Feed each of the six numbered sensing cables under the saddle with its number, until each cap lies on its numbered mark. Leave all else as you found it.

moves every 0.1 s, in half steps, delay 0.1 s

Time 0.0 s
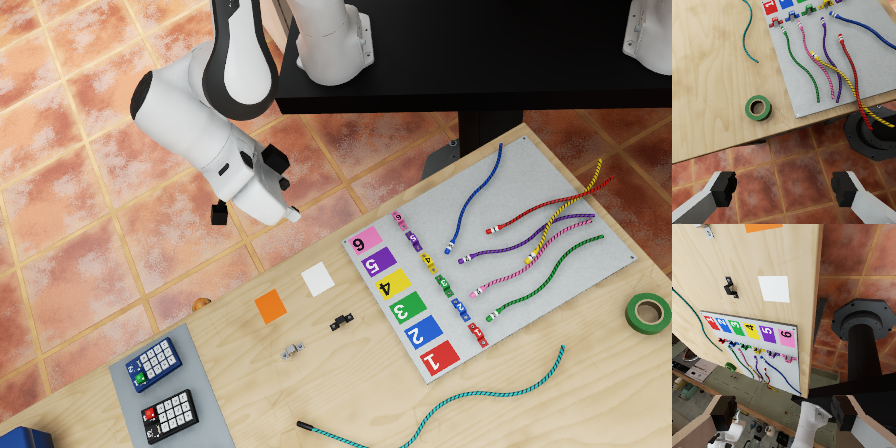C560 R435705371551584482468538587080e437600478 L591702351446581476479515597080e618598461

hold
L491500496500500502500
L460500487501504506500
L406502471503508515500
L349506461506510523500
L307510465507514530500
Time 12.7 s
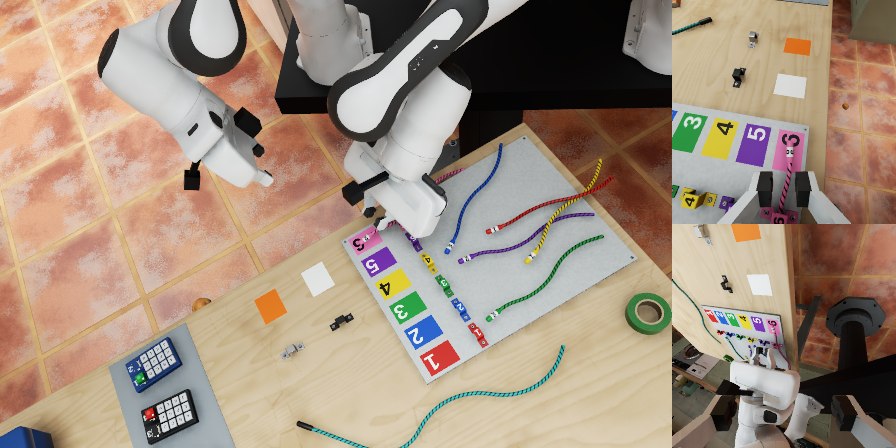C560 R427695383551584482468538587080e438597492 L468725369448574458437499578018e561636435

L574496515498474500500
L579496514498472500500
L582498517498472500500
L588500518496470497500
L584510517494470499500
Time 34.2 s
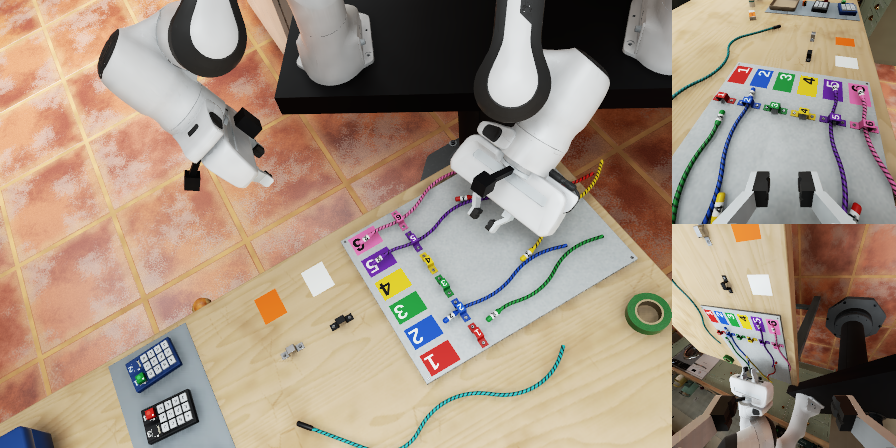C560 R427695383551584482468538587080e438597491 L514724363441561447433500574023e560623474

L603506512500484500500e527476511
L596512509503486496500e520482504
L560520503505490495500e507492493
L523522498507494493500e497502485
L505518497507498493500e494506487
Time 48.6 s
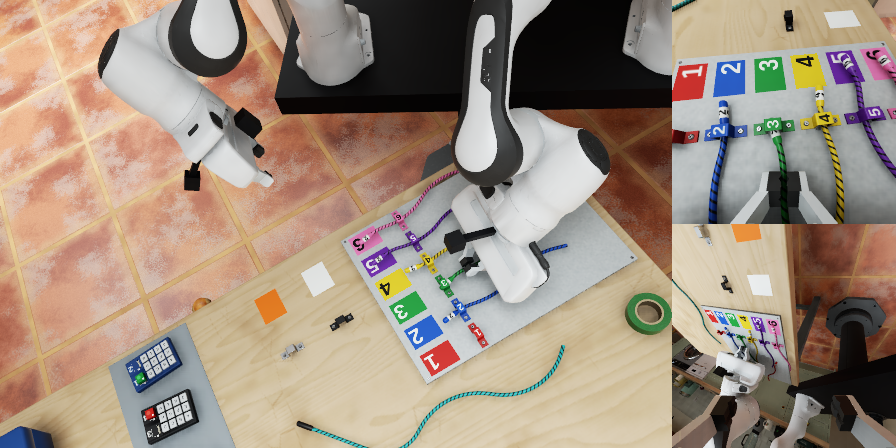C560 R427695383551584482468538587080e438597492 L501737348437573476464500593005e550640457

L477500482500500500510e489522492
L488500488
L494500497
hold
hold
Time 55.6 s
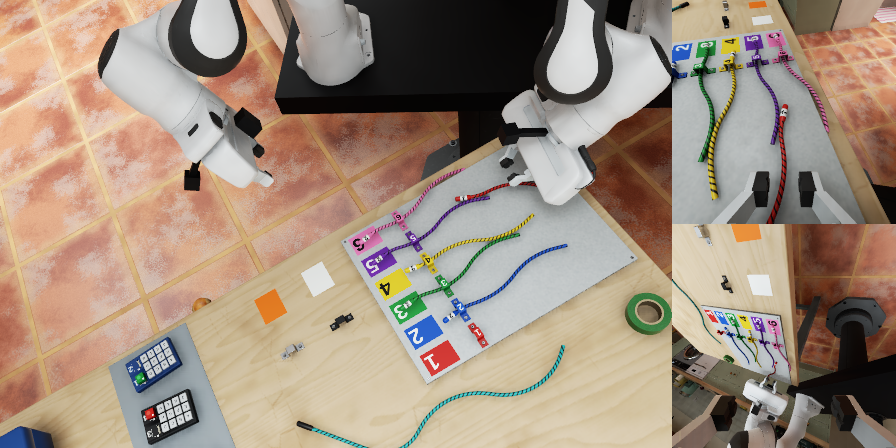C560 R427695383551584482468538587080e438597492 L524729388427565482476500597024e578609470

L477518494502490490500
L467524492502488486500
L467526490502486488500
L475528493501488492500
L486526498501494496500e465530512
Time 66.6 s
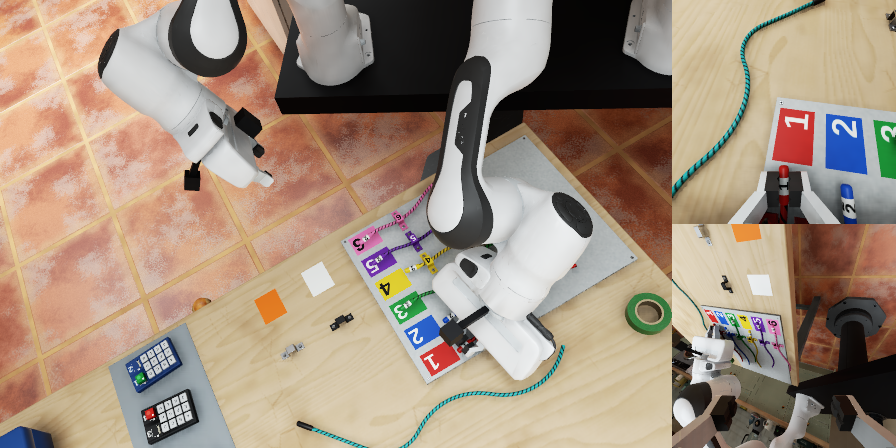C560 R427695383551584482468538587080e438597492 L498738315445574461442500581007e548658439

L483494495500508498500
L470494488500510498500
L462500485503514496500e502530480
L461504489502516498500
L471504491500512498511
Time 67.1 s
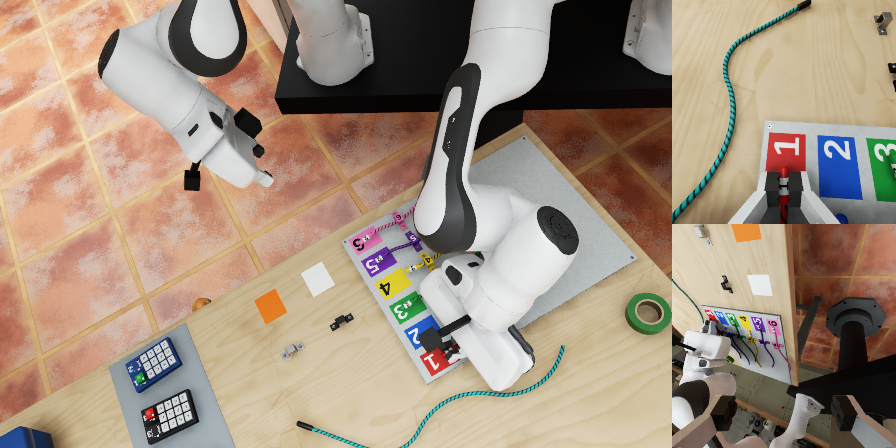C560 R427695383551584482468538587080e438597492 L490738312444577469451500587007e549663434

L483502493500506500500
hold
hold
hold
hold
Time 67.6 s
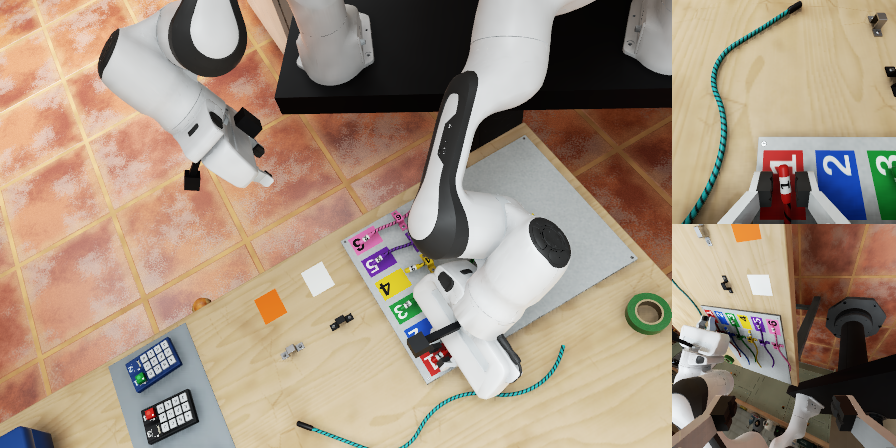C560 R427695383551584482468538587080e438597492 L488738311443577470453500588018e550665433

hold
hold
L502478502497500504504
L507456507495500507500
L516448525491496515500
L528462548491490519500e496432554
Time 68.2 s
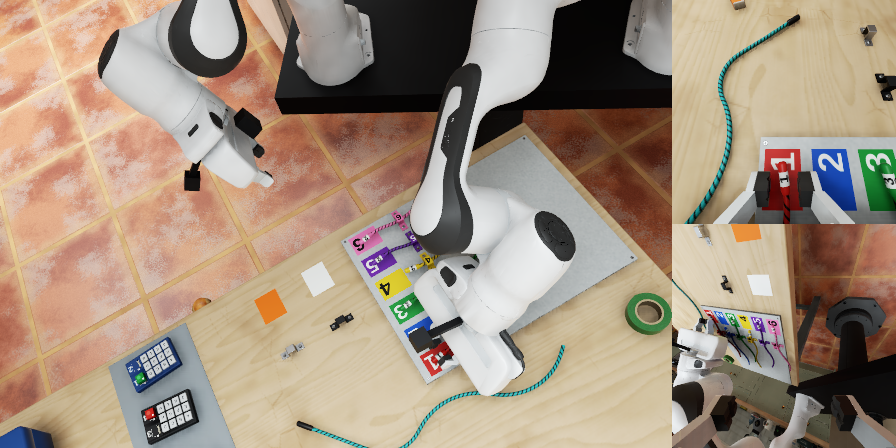C560 R427695383551584482468538587080e438597491 L488733312441574468453500588022e550660434

L534480569491484517500e496432568
L535496577494482511500e498440567
L526508558500488502500e500464547
L513510529503494494500
L504508511505496493500
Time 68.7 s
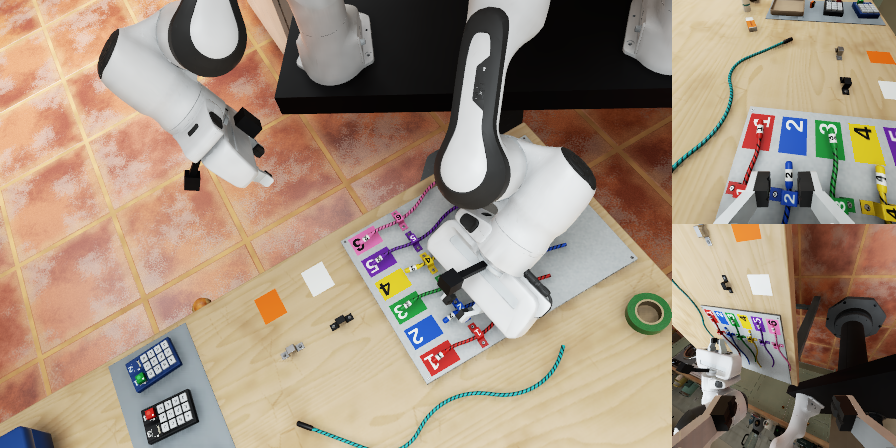C560 R427695383551584482468538587080e438597491 L497728329437564456443500582022e549644450

L501506506
L502502502
L502502500
hold
hold
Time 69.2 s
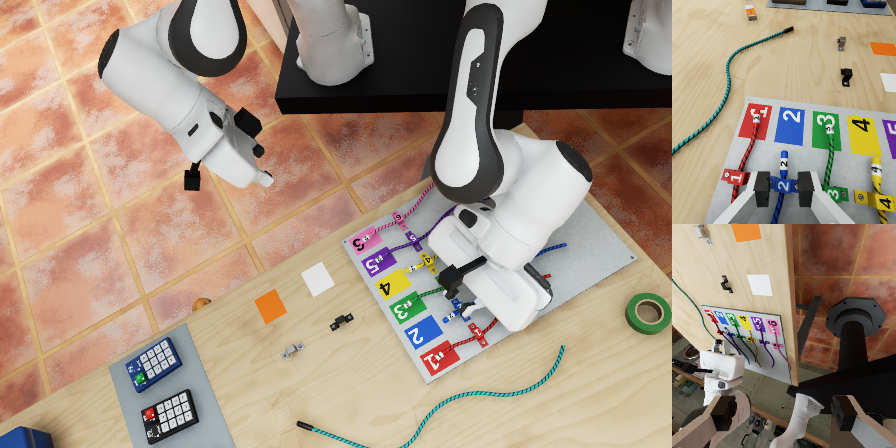C560 R427695383551584482468538587080e438597492 L497729330439567456442500581022e549644451

hold
L492510497503502494500
L487520492506504491500
L482528487508506489500
L482526487506506491500
L487526494503504492500
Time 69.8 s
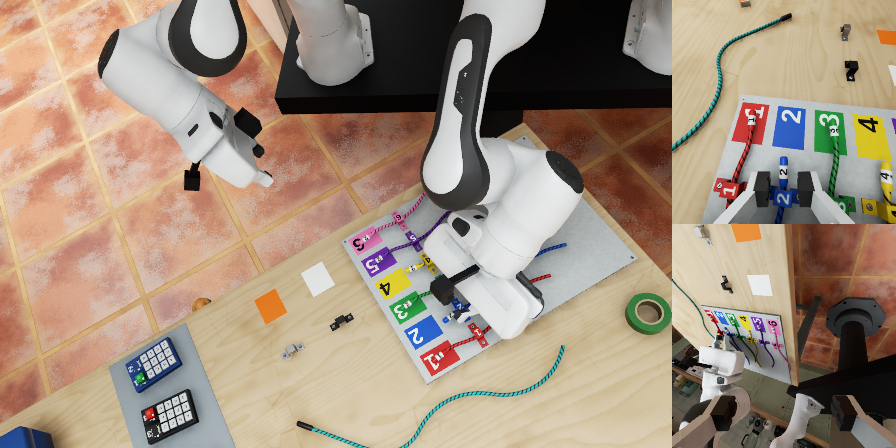C560 R427695383551584482468538587080e438597492 L495733328442572461444500583022e548648448

L494520499503502496500
L498512500
L502508498
hold
hold
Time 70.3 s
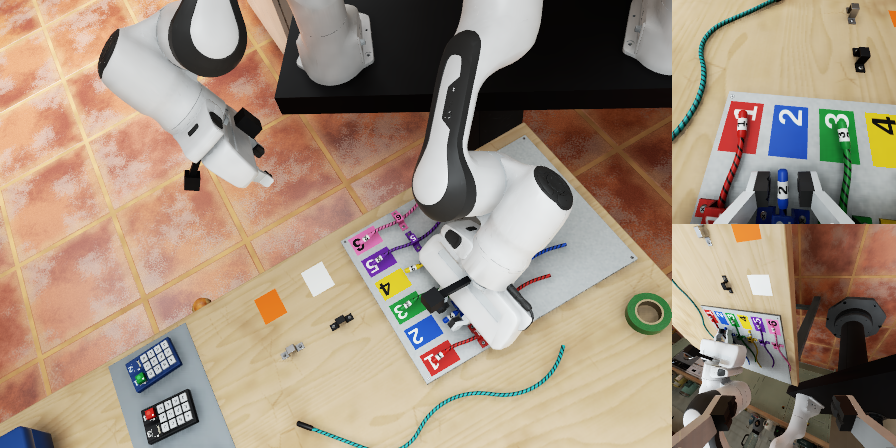C560 R427695383551584482468538587080e438597492 L493738327444575464445500584022e547652446

L500500500
L500500500500500500478
hold
hold
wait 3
L494498497500502500500
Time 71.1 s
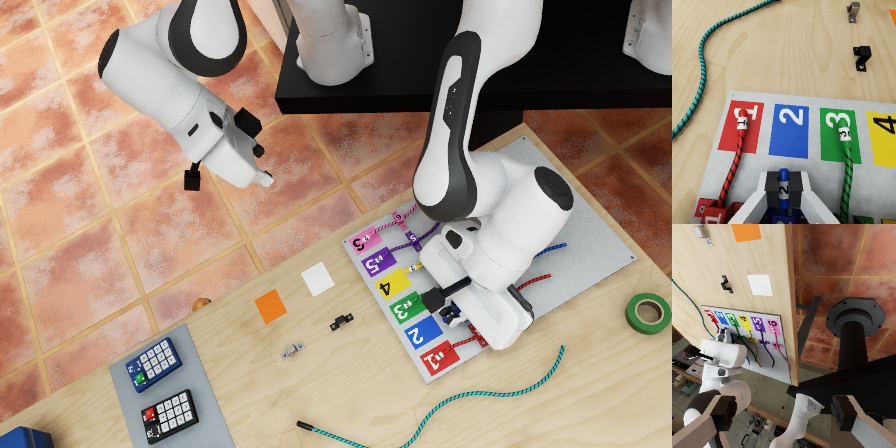C560 R427695383551584482468538587080e438597492 L493738327444574464445500584007e547652445

L485496493500504498500
L474494487500506498500
L458496482500508498500e497530485
L455500480502510498500e496538479
L460506483502508498500
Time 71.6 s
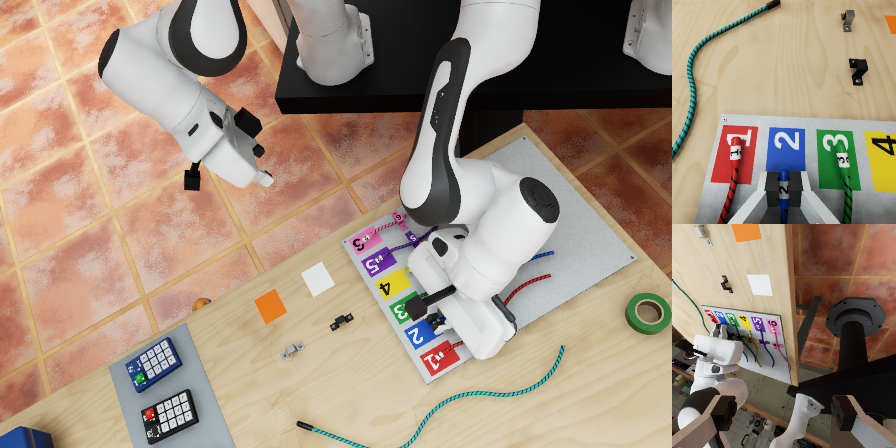C560 R427695383551584482468538587080e438597492 L485738324444576469451500587007e547658442

L476504486500506500511
L489502494
hold
hold
hold
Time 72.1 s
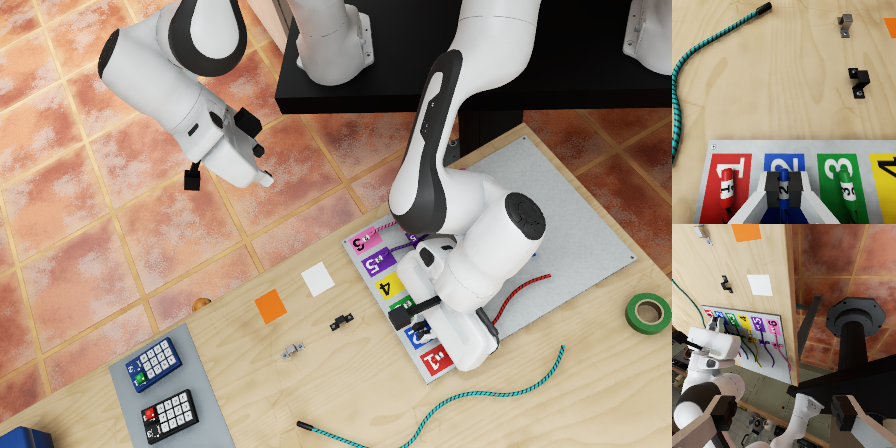C560 R427695383551584482468538587080e438597492 L482738322443577470453500588009e547661439

hold
hold
hold
L502480502498500502504
L504460503497500506500
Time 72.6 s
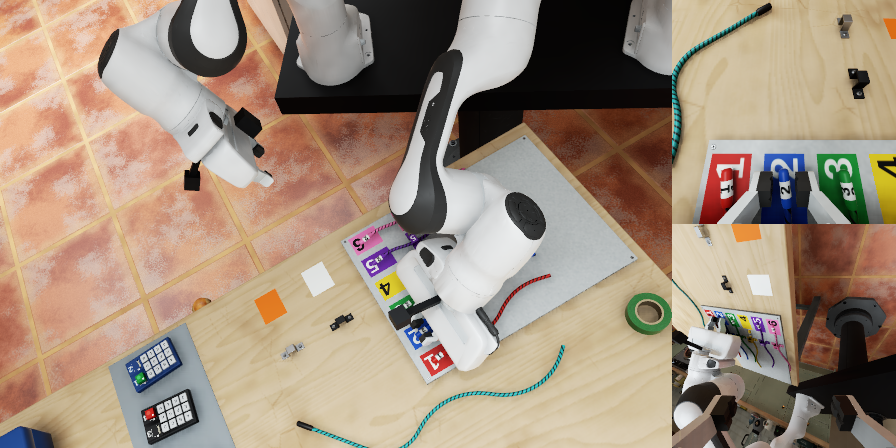C560 R427695383551584482468538587080e438597492 L482737322443576470453500588022e547660440

L504448509493502515500
L509456520490504521500
L512470547491508519500e508444534
L509486575494514513500e508442544
L506496589497518508500e513442543
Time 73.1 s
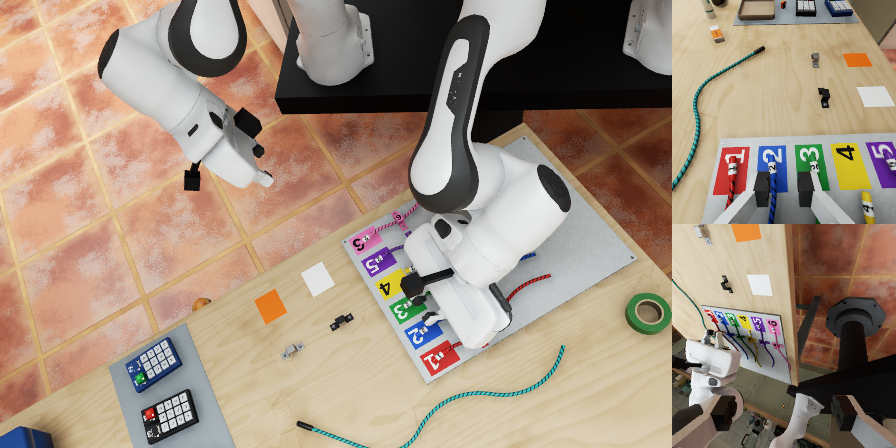C560 R427695383551584482468538587080e438597491 L484727330431565468458500591022e549648444

L509500587499520506500e518446538
L507506585502520500500e514458535
L503512576503518496500
L500512547503510492500
L499512516504504489500
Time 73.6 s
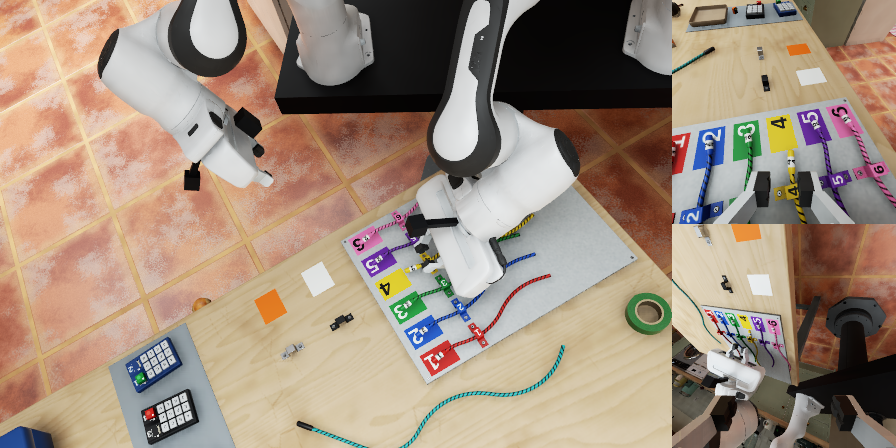C560 R427695383551584482468538587080e438597491 L485728351425563479473501596022e553635455

L498508502
L498504502503502496500
L500502500
L500502500500500498500
hold
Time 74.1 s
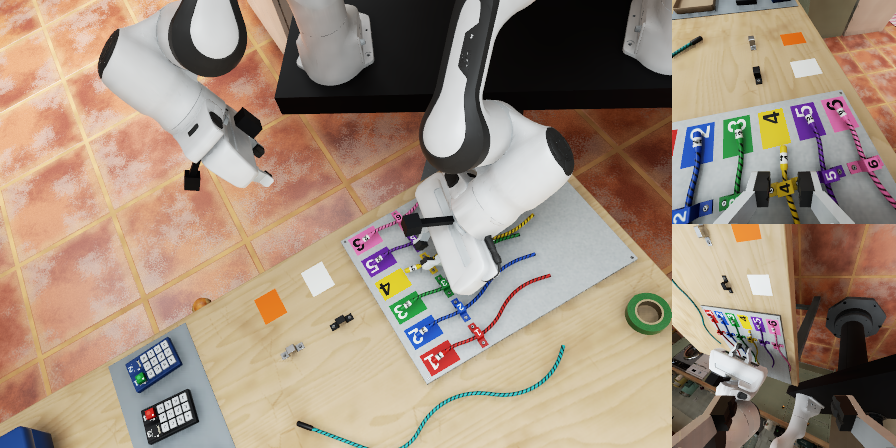C560 R427695383551584482468538587080e438597492 L485729352428567481474500597022e553635456

hold
hold
L491508496501498496500
L481518495504496491500
L475526493504494489500
L477526494502492488500
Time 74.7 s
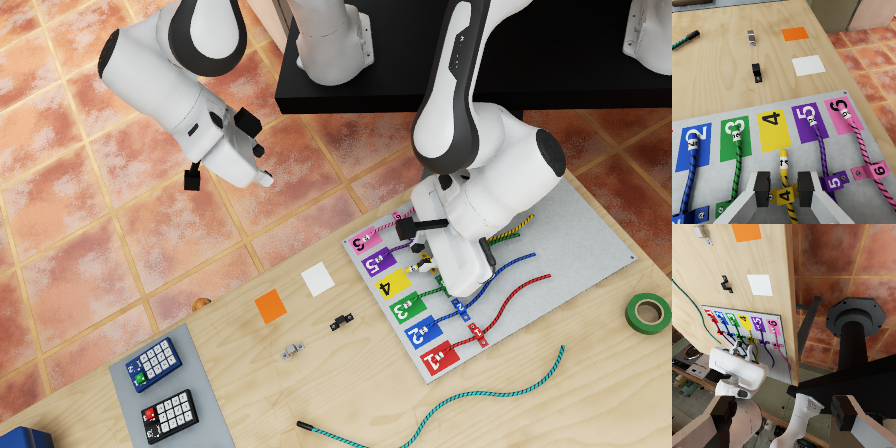C560 R427695383551584482468538587080e438597492 L482732352432571481472500596022e550640455

L484528497502494490500
L492524501
L501514496
L500506500
L498502502
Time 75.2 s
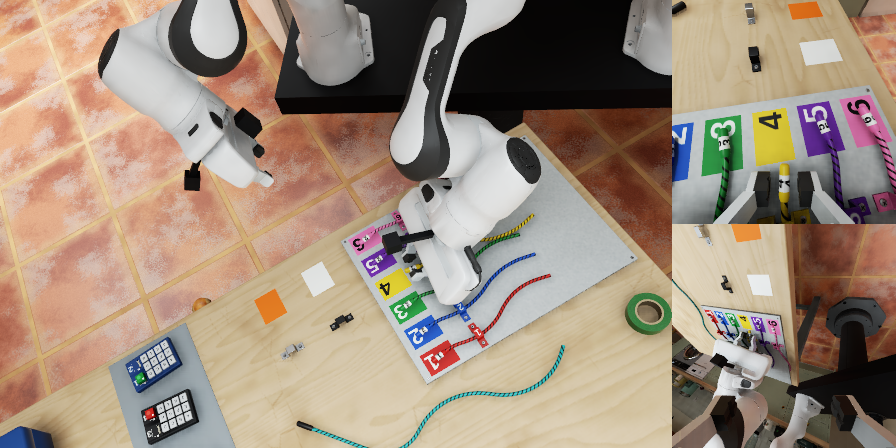C560 R427695383551584482468538587080e438597492 L480738350436574479469500595022e548644455

hold
hold
L502500500500500500478
hold
hold
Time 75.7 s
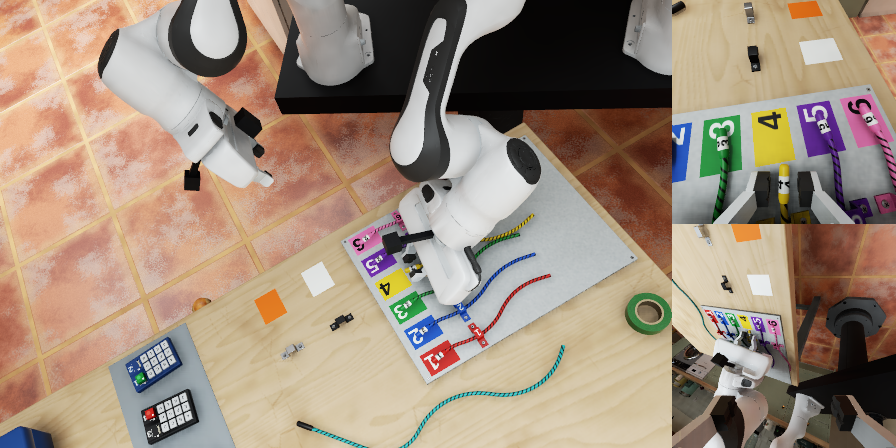C560 R427695383551584482468538587080e438597492 L480738351436574479469500595022e548644455

hold
hold
hold
L498498500
L494496497500498500500e495506505
L491494492500496498500
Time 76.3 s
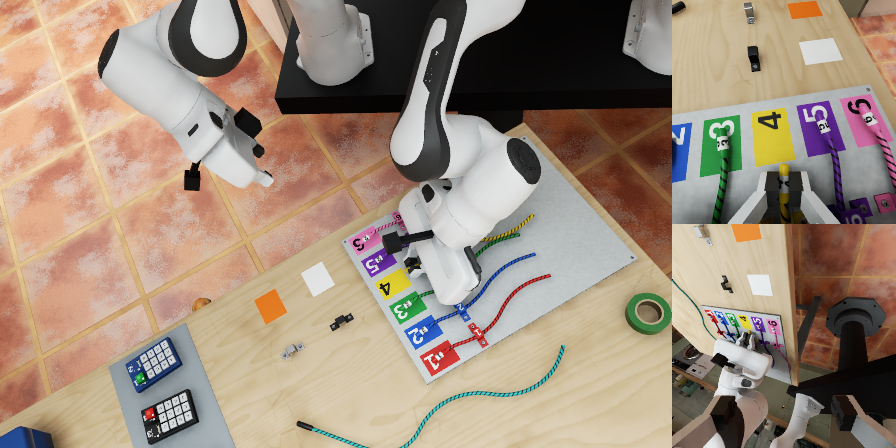C560 R427695383551584482468538587080e438597492 L479738351436574479469500595007e547645455

L484496487500490498500
L477500480500486498500
L473502479500486498500
L473500479500486498500
L477502482500486498500
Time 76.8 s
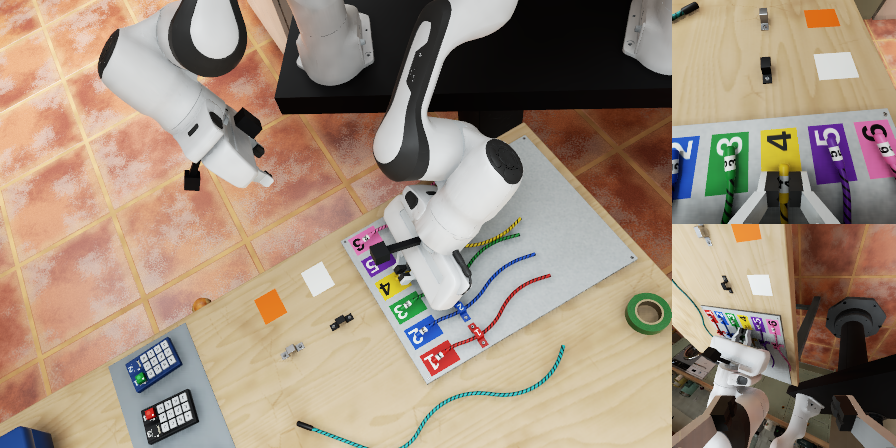C560 R427695383551584482468538587080e438597492 L474737347440576474460500592007e546649454

L482506487500490498511
hold
L499500496
hold
L500500500
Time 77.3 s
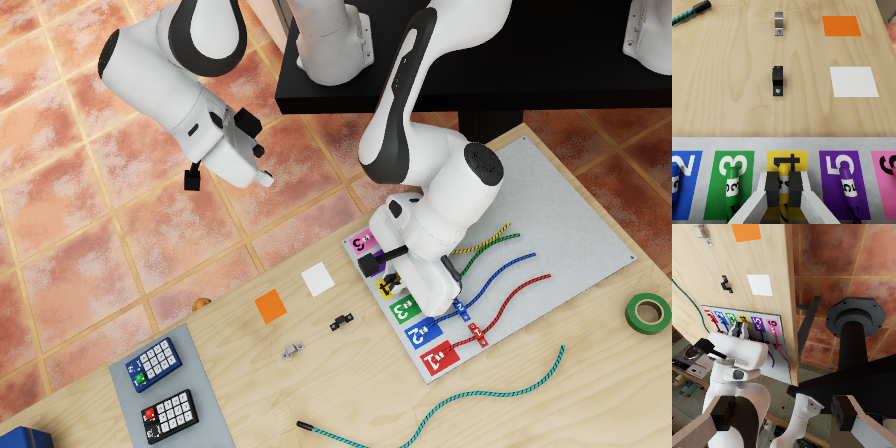C560 R427695383551584482468538587080e438597492 L471738343443577470453500589016e544654453

hold
hold
hold
L504480503498498502500
L509458506497498506500e507470518
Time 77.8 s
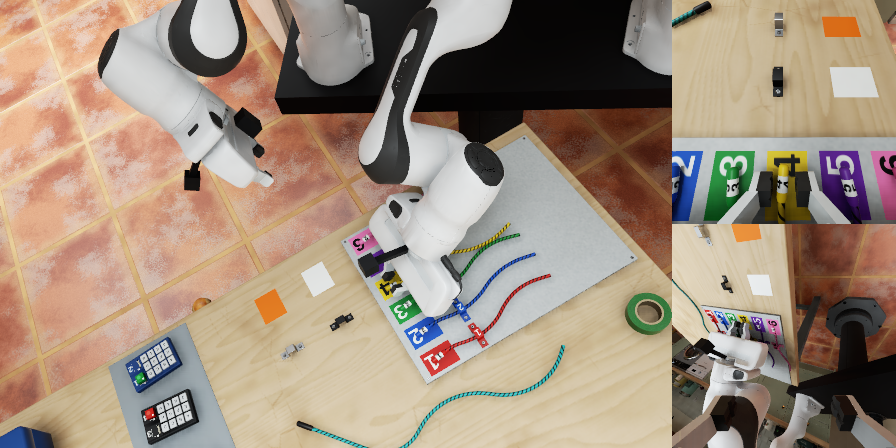C560 R427695383551584482468538587080e438597492 L471738344443577470453500588018e544654453

L521438510494500511500e514450523
L536436515491500517522e524434523
L547432519491500517500e534424524
L555434524494500511500e540422525
L561436523496500509500e546424525
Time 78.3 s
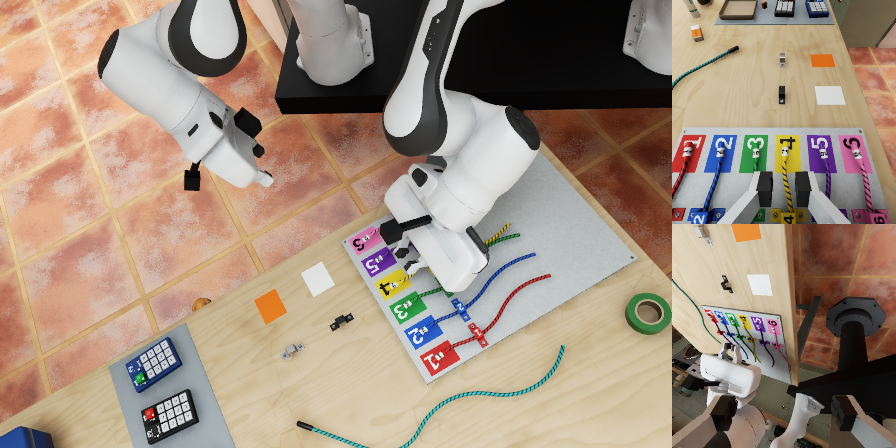C560 R426695383551584482468538587080e438597491 L481719348434566464453501588035e552635460

L563436521497500508500e553426522
L563438523497500508500e558428518
L559442523499500508500e562434515
L544458516499500504500
L527474509500500502500
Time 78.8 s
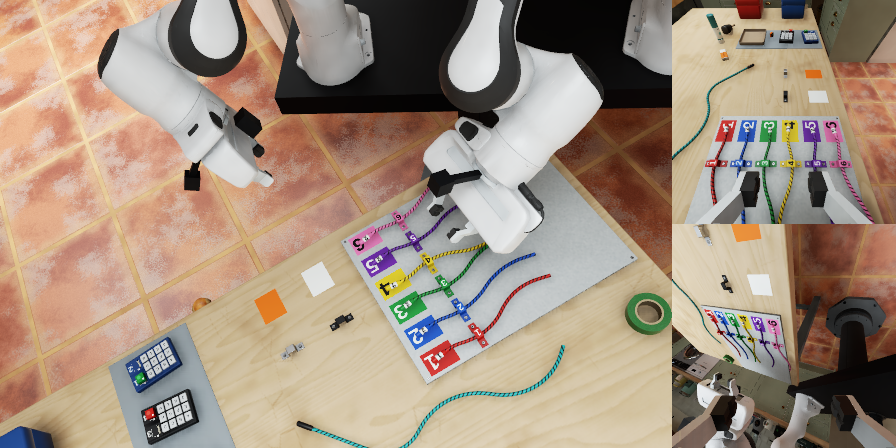C560 R427695383551584482468538587080e438597491 L496704354429559462453500588040e564619465

L511486506
L508490501
L504496501
hold
hold
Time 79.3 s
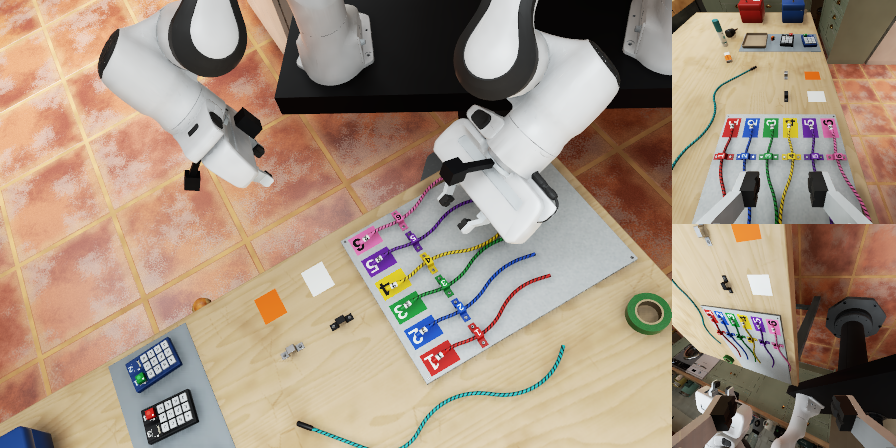C560 R427695383551584482468538587080e438597491 L499701355429559462453500588040e570615465

L500500500
hold
hold
hold
hold
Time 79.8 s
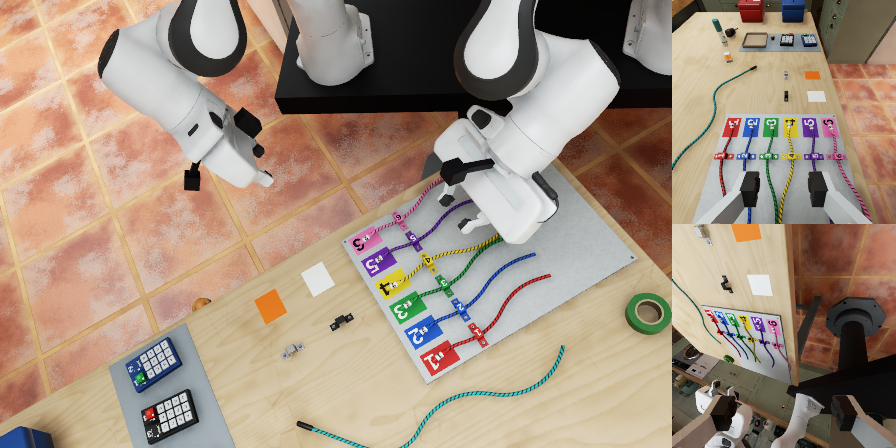C560 R427695383551584482468538587080e438597492 L499701355429559462453500588040e570615465

hold
hold
hold
hold
hold
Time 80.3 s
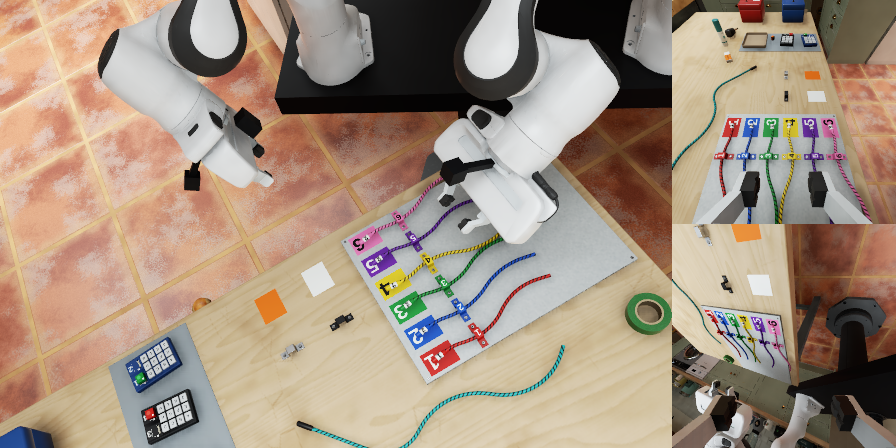C560 R427695383551584482468538587080e438597492 L499701355429559462453500588040e570615465

done
